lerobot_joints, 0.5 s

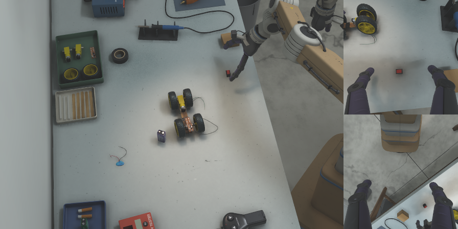R joints 123 -14 -96 76 -84 31 90, 346 15 183, 0 0 -100, 0 100 0, 126, tips 0 -74 146, 0 74 147. L joints 100 -9 -114 48 -79 -13 -78, 582 171 71, 44 35 -83, 68 -73 5, 122, tips 0 69 146, 0 -69 147. Torso joints 394. Camera -103 1282 1617, 38 -43 -82, -79 -61 -4
{"right_j1.pos": 123.5, "right_j2.pos": -14.0, "right_j3.pos": -95.8, "right_j4.pos": 76.4, "right_j5.pos": -84.1, "right_j6.pos": 31.4, "right_j7.pos": 90.5, "right_grip.pos": 100, "right_thumb_x.pos": 0.0, "right_thumb_y.pos": -74.4, "right_thumb_z.pos": 146.1, "right_index_x.pos": 0.0, "right_index_y.pos": 73.6, "right_index_z.pos": 146.7, "left_j1.pos": 100.0, "left_j2.pos": -8.8, "left_j3.pos": -113.9, "left_j4.pos": 47.8, "left_j5.pos": -79.2, "left_j6.pos": -12.6, "left_j7.pos": -78.3, "left_grip.pos": 96, "left_thumb_x.pos": 0.0, "left_thumb_y.pos": 69.4, "left_thumb_z.pos": 146.5, "left_index_x.pos": 0.0, "left_index_y.pos": -68.7, "left_index_z.pos": 147.1, "t1.pos": 394.3}

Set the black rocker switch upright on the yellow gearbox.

{"right_j1.pos": 123.4, "right_j2.pos": -14.0, "right_j3.pos": -95.8, "right_j4.pos": 76.5, "right_j5.pos": -84.1, "right_j6.pos": 31.4, "right_j7.pos": 90.5, "right_grip.pos": 100, "right_thumb_x.pos": 0.0, "right_thumb_y.pos": -74.4, "right_thumb_z.pos": 146.1, "right_index_x.pos": 0.0, "right_index_y.pos": 73.6, "right_index_z.pos": 146.8, "left_j1.pos": 96.3, "left_j2.pos": -9.3, "left_j3.pos": -115.6, "left_j4.pos": 46.3, "left_j5.pos": -76.5, "left_j6.pos": -14.1, "left_j7.pos": -77.7, "left_grip.pos": 69, "left_thumb_x.pos": 0.0, "left_thumb_y.pos": 54.3, "left_thumb_z.pos": 146.5, "left_index_x.pos": 0.0, "left_index_y.pos": -47.0, "left_index_z.pos": 147.0, "t1.pos": 394.3}
